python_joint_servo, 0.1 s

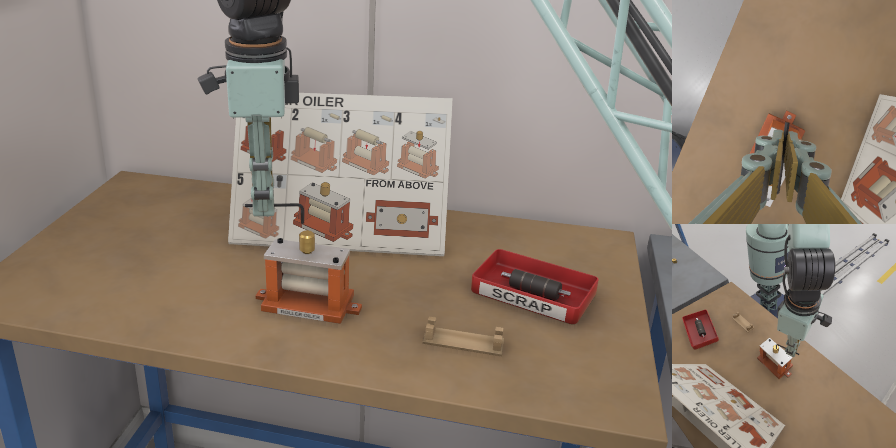R joints 38 43 84 -1 53 -57, 720 -551 190, 0 -1 -100, 32 -95 1, 3. Torso joints 160. Camera 301 475 721, 25 -85 -46, -96 -28 0
arm.servo_j([0.671, 0.748, 1.463, -0.011, 0.920, -0.989])
arm.gripper.move(0.003)
torso.move(0.160)

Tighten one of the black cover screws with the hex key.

arm.servo_j([0.643, 0.794, 1.417, -0.021, 0.897, -0.931])
arm.gripper.move(0.000)
